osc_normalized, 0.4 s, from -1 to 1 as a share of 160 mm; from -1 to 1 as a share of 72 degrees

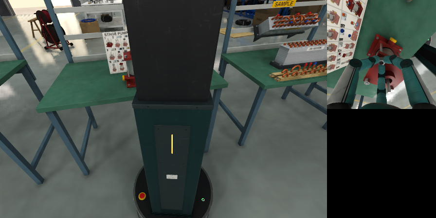R 537 229 993, -3 1 -100, -97 -24 2, 12, tips 0 -14 153, 12 7 152, -13 7 152. Base. Camera -544 -9 1328, 78 7 -62, 7 -100 -3

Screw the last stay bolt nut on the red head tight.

[-0.006, 0.000, -0.001, 0.000, 0.006, -0.466, 1.00, 0.000, 0.000, 0.000, 0.000, 0.000, 0.000, 0.000, 0.000, 0.000, 0.000, 0.000, 0.000]
